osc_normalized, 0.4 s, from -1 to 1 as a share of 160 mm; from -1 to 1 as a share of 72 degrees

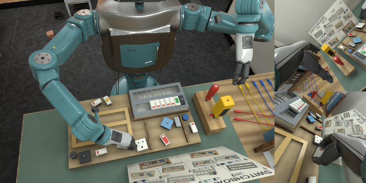R 615 -114 75, 0 0 -100, 24 97 0, 39, tips 15 20 124, 22 73 125, 4 74 125. L 432 309 279, 0 0 -100, -100 0 0, 96, tips 15 12 123, 21 -106 124, 4 -106 125. Camera 842 -78 854, -51 5 -86, 9 100 0

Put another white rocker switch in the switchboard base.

[-0.244, 0.191, 0.297, 0.000, -0.002, -0.239, 0.50, -0.015, -0.100, 0.054, 0.000, 0.060, 0.028, -0.001, 0.031, 0.014, 0.000, 0.000, 0.000, 0.000, 0.000, 0.000, -1.00, 0.000, 0.000, 0.000, 0.000, 0.000, 0.000, 0.000, 0.000, 0.000]
